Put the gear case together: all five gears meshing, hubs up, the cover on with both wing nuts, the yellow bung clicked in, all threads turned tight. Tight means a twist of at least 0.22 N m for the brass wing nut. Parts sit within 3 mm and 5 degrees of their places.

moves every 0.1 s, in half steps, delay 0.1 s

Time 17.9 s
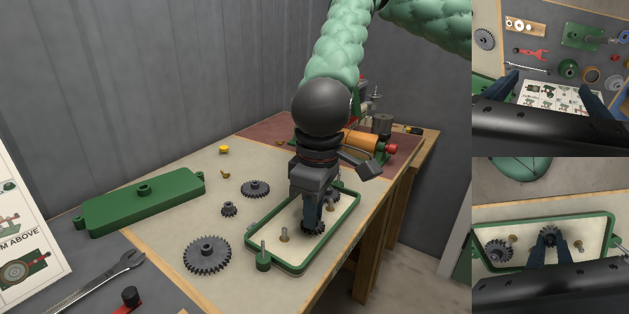C528 R526588345500600500443500418021e586487446 L429528282500600500430500429110e498503180

hold
R502490502
R502480502
R501466504e506490499
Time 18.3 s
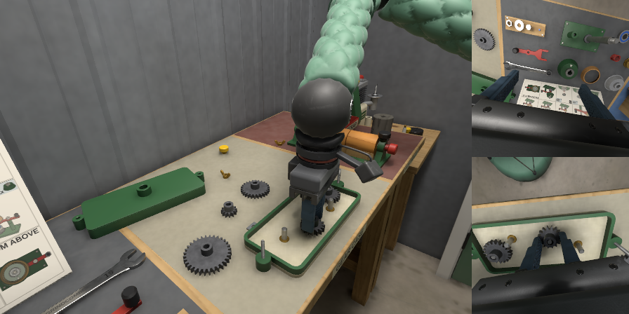C528 R526587345500600500443500418033e586486446 L429528282500600500430500429110e498503180

R498452509e513486501
R488448521e516490509
R478454538e516502515
R464464558e518510525
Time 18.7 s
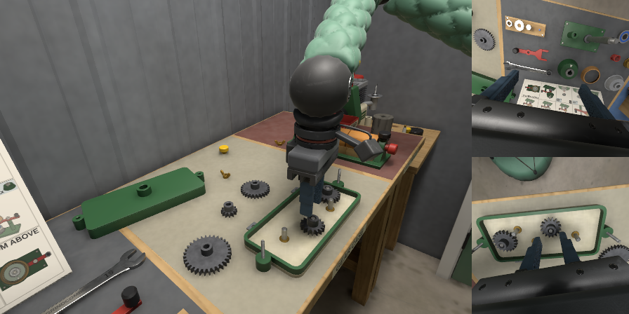C528 R524579347500600500443500418033e590483447 L429528282500600500430500429110e498503180

R453474574e517520529
R449486581e513526528
R449496581e508530525
R446502580e503530522
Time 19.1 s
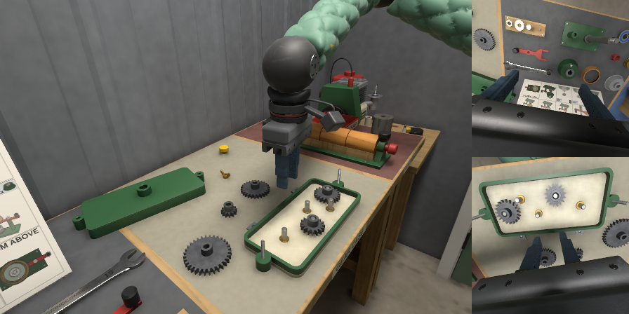C528 R513574363500600500443500418033e596487455 L429528282500600500430500429110e498504180

R452508577e498532519
R458516567e493534516
R468524550e488532509
R481524533e487528505
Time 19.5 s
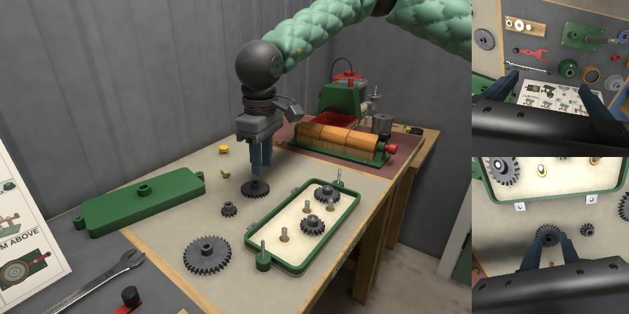C528 R504577377500600500443500418033e597491458 L429528282500600500430500429110e498504180

R493520516e486522501
R499512504e487516499
Re489510496
hold
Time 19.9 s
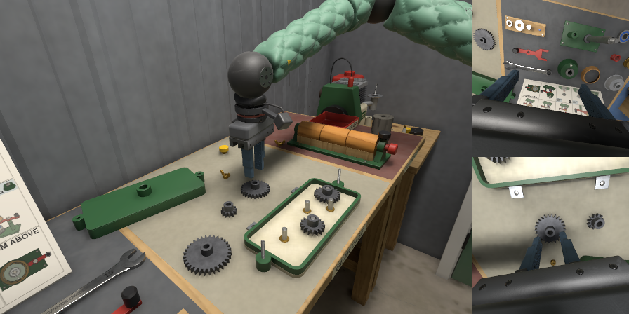C528 R501581382500600500443500418033e596494459 L429528282500600500430500429110e498504180

hold
hold
hold
R504508501
R504518501
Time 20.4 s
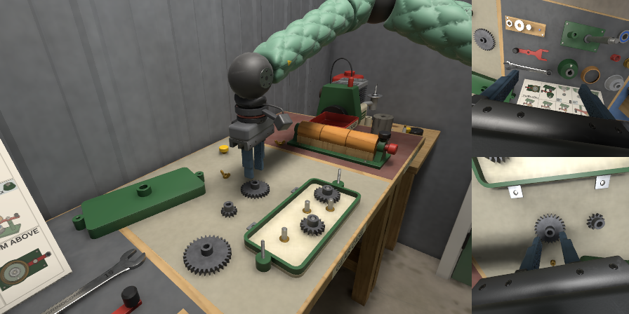C528 R501581382500600500443500418033e596494459 L429528282500600500430500429110e498504180

R504530501
R502538500
R502532500
R502520500e485514497
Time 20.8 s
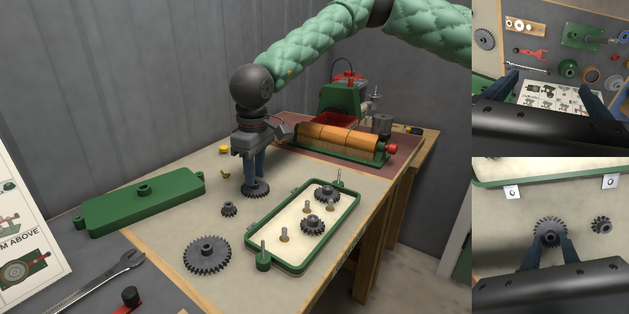C528 R501588382500600500443500418033e595498460 L429528282500600500430500429110e498504180

R504506501e489508496
Re491506496
hold
R502496500
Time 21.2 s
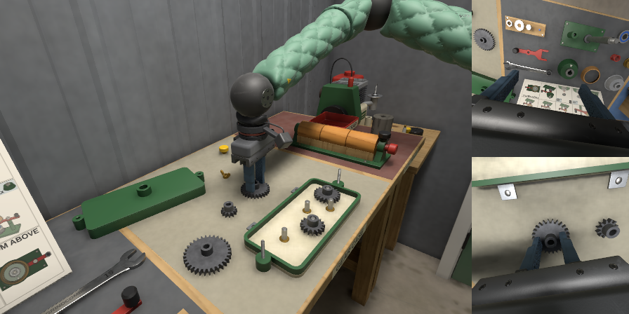C528 R502591382500600500443500418033e594499460 L429528282500600500430500429110e498504180

hold
hold
R502496500500500500467
hold
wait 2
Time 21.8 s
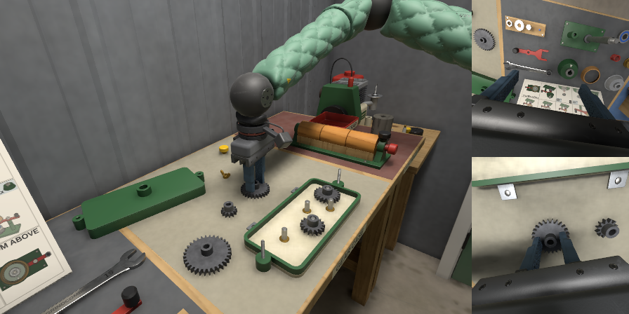C528 R501591382500600500443500418025e594499460 L429528282500600500430500429110e498504180

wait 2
R502492500
R502480500
R506458499498498500500
R511436493
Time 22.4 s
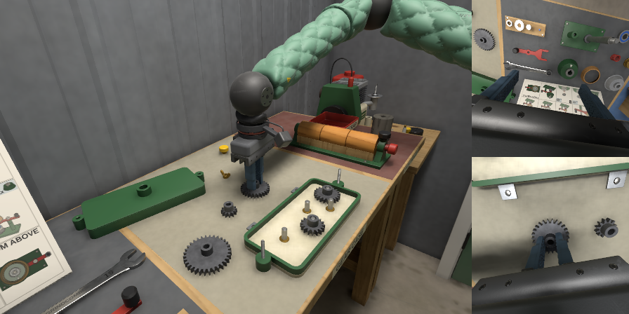C528 R501590382500600500443500418021e595498460 L429528282500600500430500429110e498504180

R521430485e508470490
R533436472
R545454457500498500500
R559472443
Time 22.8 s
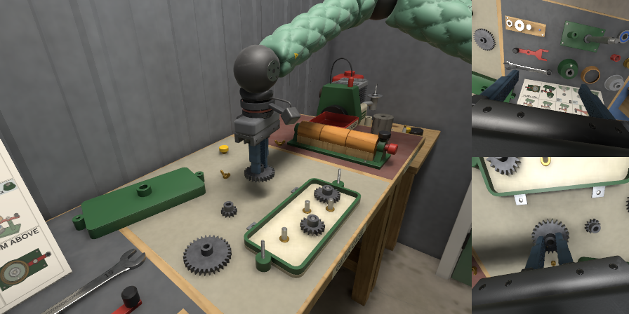C528 R505577379500600500444500417021e599491459 L429528282500600500430500429110e498504180

R568484437500498500500e496478484
R573496434e494478481
R570508437500498500500e488488482
R556518450e480504486
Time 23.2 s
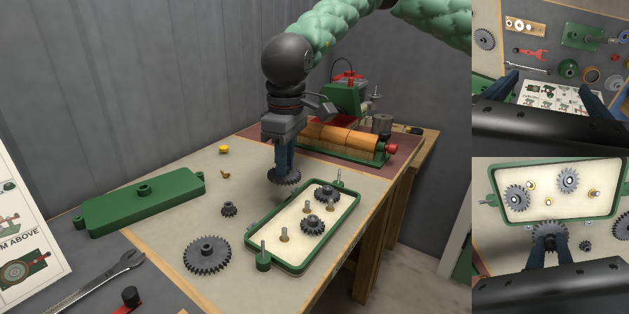C528 R518574366500600500445500417021e600485457 L429528282500600500430500429110e498504180

R534522470e479508490
R519520485
R509514494
hold
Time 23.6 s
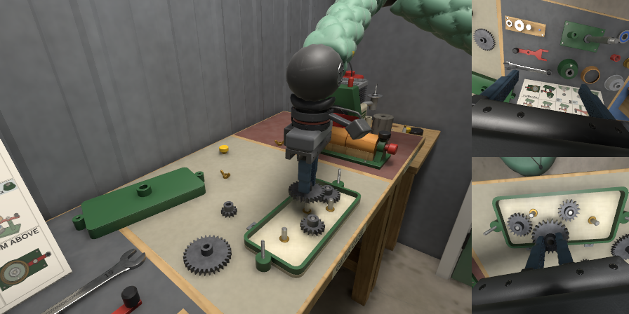C528 R526579358500600500445500416021e598485455 L429528282500600500430500429110e498503180

hold
hold
hold
R502504500500498500500
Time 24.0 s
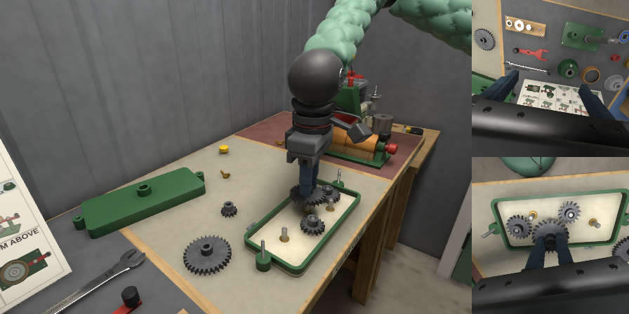C528 R527580358500600500445500416021e598485455 L429528282500600500430500429110e498504180

R504512499
R504516499
R502518500
R502520500
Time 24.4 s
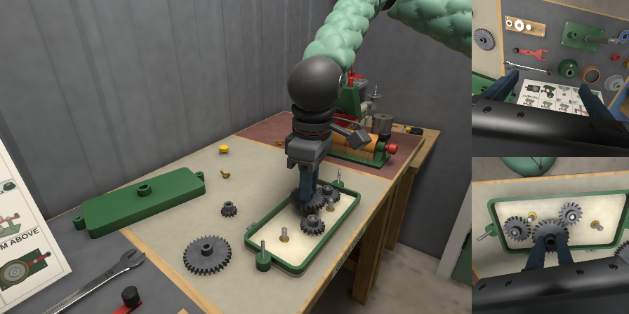C528 R527583358500600500446500416021e597487455 L429528282500600500430500429110e498504180

R502520500
R502516502
R502510502
R502504500
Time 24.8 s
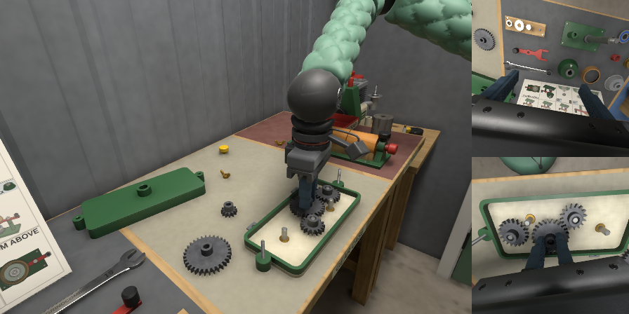C528 R527588358500600500446500416021e595490456 L429528282500600500430500429110e498504180

hold
hold
R502498500500500500513
Re492500494
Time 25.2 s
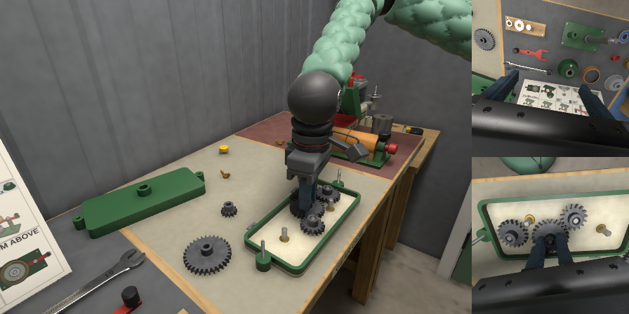C528 R527588358500600500446500416021e594490456 L429528282500600500430500429110e498504180

hold
hold
R504490501
R504478501
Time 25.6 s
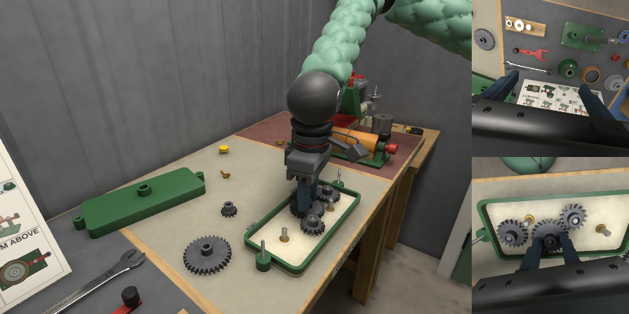C528 R527588358500600500446500416034e594489455 L429528282500600500430500429110e498504180

R498462500
R488448501
R468444503
R442454507e479498480
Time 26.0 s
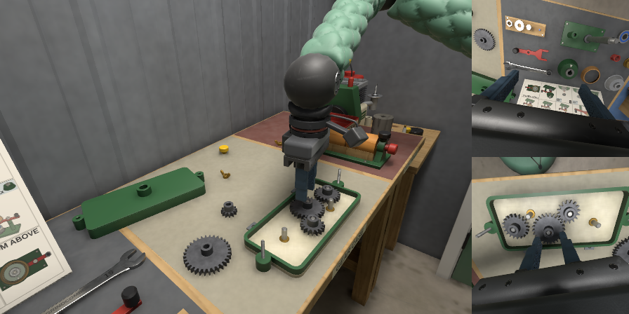C528 R524580358500600500446500416034e596487455 L429528282500600500430500429110e498504180

R420468508e463506474
R402480510e450518468
R395494510e441530466
R396504512e439536465
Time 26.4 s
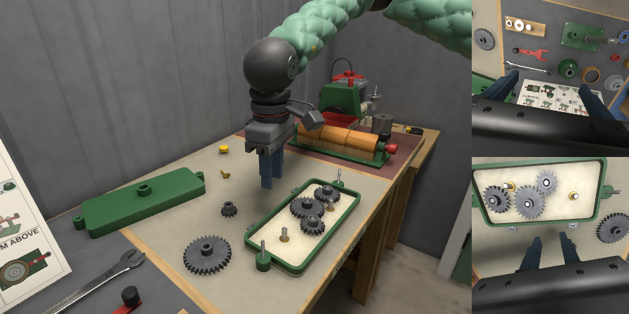C528 R506574360501600500446500416034e591487451 L429528282500600500430500429110e498503180

R412514510e441538468
R430524508e449538473
R458528504
R482524502
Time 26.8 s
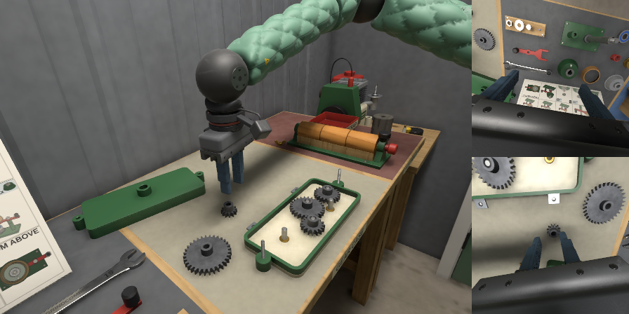C528 R487579362501600500446500416034e580494444 L429528282500600500430500429110e498504180

R494516501
hold
hold
hold
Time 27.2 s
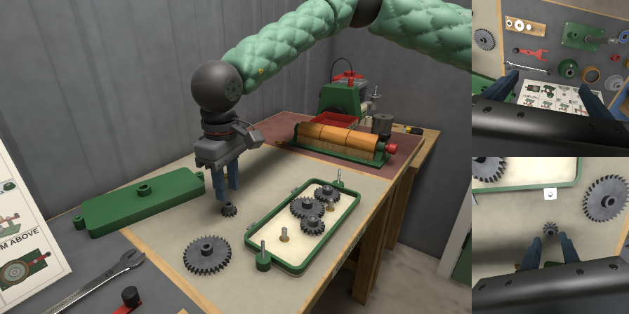C528 R486582362500600500446500416034e578496444 L429528282500600500430500429110e498503180

hold
R504506499
R504518499
R502532500
R502538500
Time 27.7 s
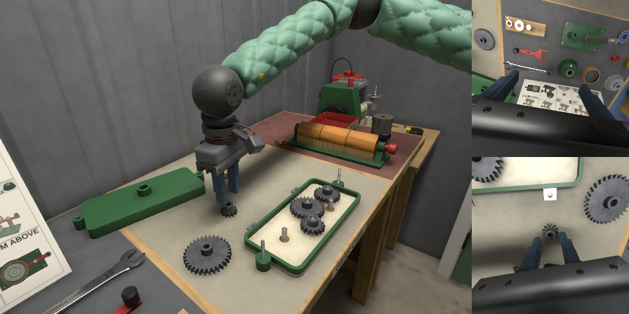C528 R486584362500600500446500416034e578497444 L429528282500600500430500429110e498504180

R502530502
R502518502
R504506499
R504500499
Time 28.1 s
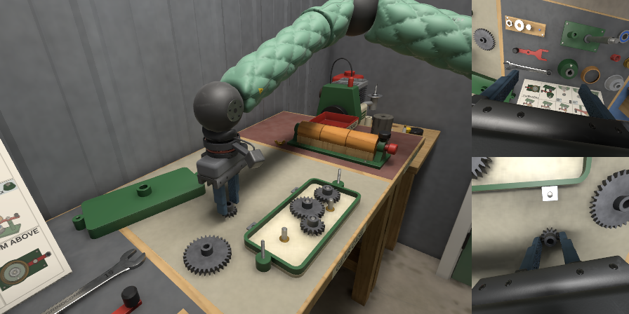C528 R486591362500600500446500416034e576500444 L429528282500600500430500429110e498504180

hold
hold
R502498500500500500467
hold
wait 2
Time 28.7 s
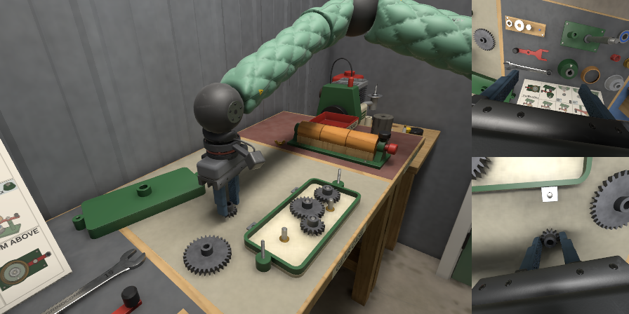C528 R486591362500600500446500416025e576501444 L429528282500600500430500429110e498504180

hold
hold
R502488502
R502476502e496492493
R508458500
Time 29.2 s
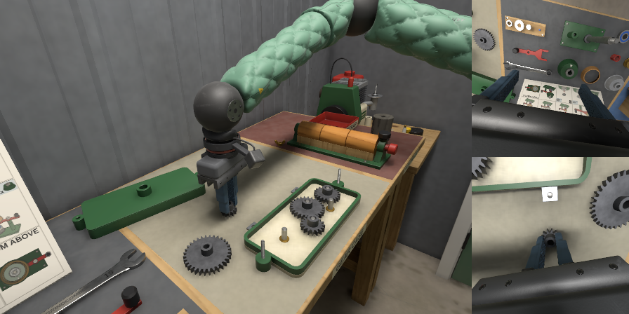C528 R486590362500600500446500416020e576500444 L429528282500600500430500429110e498504180

R516440498500496500500
R533434499500494500500
R552442496500492500500
R577456495500492500500e537474520
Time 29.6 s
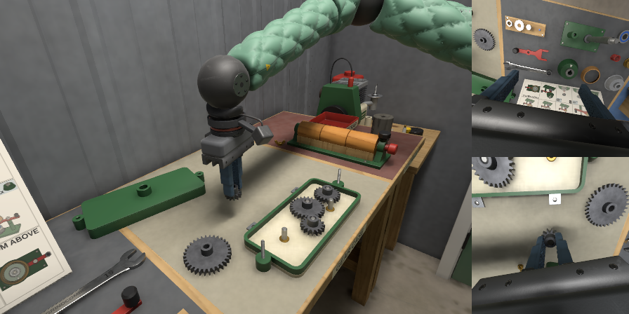C528 R491578362500600500448500414020e580495445 L429528282500600500430500429110e498503180

R597470494500492500500e545474525
R609480493500490500500e548480530
R613490493500490500500e544488531
R613500493500490498500e542494529
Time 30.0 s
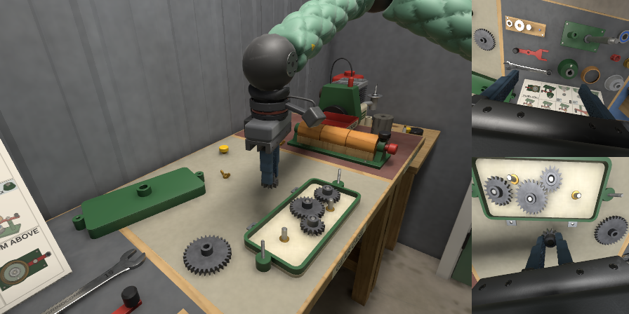C528 R511573360499600500455500411020e592488451 L429528282500600500430500429110e498504180

R615506492500490498500e542494529
R601510493500490498500e532500525
R583516495500492500500e523506521
R558524495500494500500e509512512
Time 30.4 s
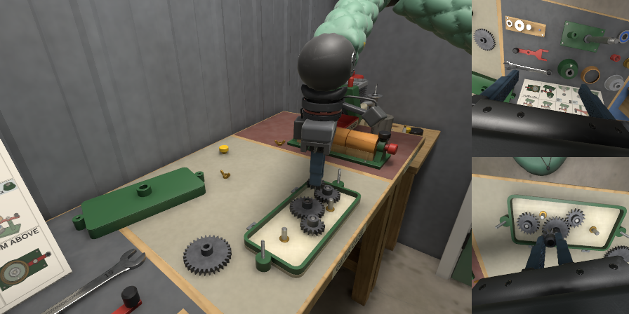C528 R533575359500600500461500408020e602485458 L429528282500600500430500429110e498504180

R532522497
R514514499500498498500
hold
hold
